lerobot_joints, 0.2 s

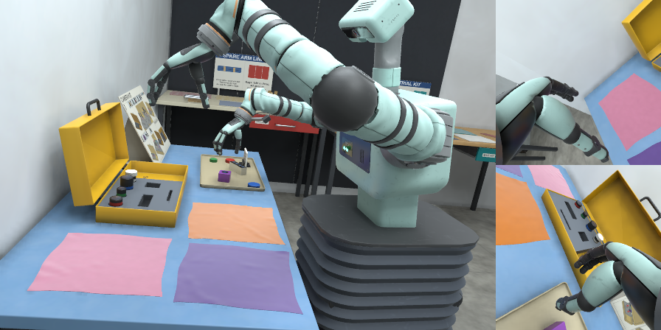R joints -19 72 31 129 101 -76 23, 364 -392 139, 0 0 -100, 92 39 0, 52, tips 12 6 105, 18 71 106, 3 72 106. L joints 100 60 -52 99 113 -117 98, 548 153 372, 0 0 -100, -100 0 0, 81, tips 13 10 103, 18 -89 104, 3 -90 105. Torso joints 223. Base. Camera 567 955 488, -19 -94 -28, -98 17 11
{"right_j1.pos": -18.6, "right_j2.pos": 71.7, "right_j3.pos": 30.5, "right_j4.pos": 129.3, "right_j5.pos": 100.7, "right_j6.pos": -76.1, "right_j7.pos": 22.8, "right_grip.pos": 65, "right_thumb_x.pos": 12.3, "right_thumb_y.pos": 6.4, "right_thumb_z.pos": 104.5, "right_index_x.pos": 17.5, "right_index_y.pos": 71.3, "right_index_z.pos": 105.6, "right_middle_x.pos": 3.3, "right_middle_y.pos": 71.7, "right_middle_z.pos": 105.6, "left_j1.pos": 99.9, "left_j2.pos": 59.9, "left_j3.pos": -51.9, "left_j4.pos": 99.3, "left_j5.pos": 113.1, "left_j6.pos": -117.4, "left_j7.pos": 97.9, "left_grip.pos": 100, "left_thumb_x.pos": 12.7, "left_thumb_y.pos": 10.3, "left_thumb_z.pos": 103.3, "left_index_x.pos": 17.8, "left_index_y.pos": -89.0, "left_index_z.pos": 104.3, "left_middle_x.pos": 3.4, "left_middle_y.pos": -89.5, "left_middle_z.pos": 105.3, "t1.pos": 222.6, "forward.pos": 0.0, "left.pos": 0.0, "turn_left.pos": 0.0}

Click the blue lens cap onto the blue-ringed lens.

{"right_j1.pos": -28.3, "right_j2.pos": 65.6, "right_j3.pos": 40.3, "right_j4.pos": 132.7, "right_j5.pos": 106.4, "right_j6.pos": -79.1, "right_j7.pos": 15.4, "right_grip.pos": 65, "right_thumb_x.pos": 12.3, "right_thumb_y.pos": 6.3, "right_thumb_z.pos": 104.5, "right_index_x.pos": 17.5, "right_index_y.pos": 71.0, "right_index_z.pos": 105.5, "right_middle_x.pos": 3.3, "right_middle_y.pos": 71.8, "right_middle_z.pos": 105.6, "left_j1.pos": 99.9, "left_j2.pos": 59.9, "left_j3.pos": -52.0, "left_j4.pos": 99.3, "left_j5.pos": 113.1, "left_j6.pos": -117.4, "left_j7.pos": 97.9, "left_grip.pos": 100, "left_thumb_x.pos": 12.7, "left_thumb_y.pos": 10.3, "left_thumb_z.pos": 103.3, "left_index_x.pos": 17.8, "left_index_y.pos": -89.0, "left_index_z.pos": 104.3, "left_middle_x.pos": 3.4, "left_middle_y.pos": -89.5, "left_middle_z.pos": 105.3, "t1.pos": 222.7, "forward.pos": 0.0, "left.pos": 0.1, "turn_left.pos": 0.0}
